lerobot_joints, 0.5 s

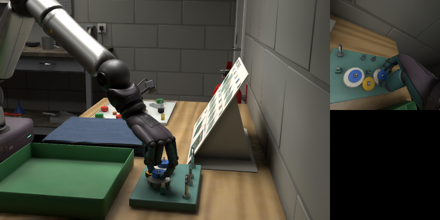R joints 17 36 -12 85 15 24 -7, 628 -253 65, 2 3 -100, 88 -48 0, 25, tips 16 26 125, 24 66 126, 6 66 125, -10 43 56, -22 42 51. Torso joints 565. Base. Camera 735 -1097 412, -11 97 -24, 99 12 2
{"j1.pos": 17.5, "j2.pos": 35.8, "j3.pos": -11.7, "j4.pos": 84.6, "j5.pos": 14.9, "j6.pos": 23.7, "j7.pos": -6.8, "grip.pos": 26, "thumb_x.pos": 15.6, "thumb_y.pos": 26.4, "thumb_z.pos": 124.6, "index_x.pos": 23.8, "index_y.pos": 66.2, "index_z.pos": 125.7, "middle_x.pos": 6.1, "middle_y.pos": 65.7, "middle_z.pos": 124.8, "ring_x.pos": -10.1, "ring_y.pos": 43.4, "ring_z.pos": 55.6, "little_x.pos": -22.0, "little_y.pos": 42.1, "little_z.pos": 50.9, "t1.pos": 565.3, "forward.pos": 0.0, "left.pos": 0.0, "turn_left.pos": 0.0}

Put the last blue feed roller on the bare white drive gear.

{"j1.pos": 17.7, "j2.pos": 36.3, "j3.pos": -11.3, "j4.pos": 85.0, "j5.pos": 15.1, "j6.pos": 22.6, "j7.pos": -7.1, "grip.pos": 10, "thumb_x.pos": 15.6, "thumb_y.pos": 40.4, "thumb_z.pos": 120.6, "index_x.pos": 22.1, "index_y.pos": 55.3, "index_z.pos": 122.7, "middle_x.pos": 6.1, "middle_y.pos": 62.4, "middle_z.pos": 123.6, "ring_x.pos": -10.2, "ring_y.pos": 43.7, "ring_z.pos": 55.3, "little_x.pos": -21.6, "little_y.pos": 42.1, "little_z.pos": 51.1, "t1.pos": 565.3, "forward.pos": 0.0, "left.pos": -0.1, "turn_left.pos": 0.0}
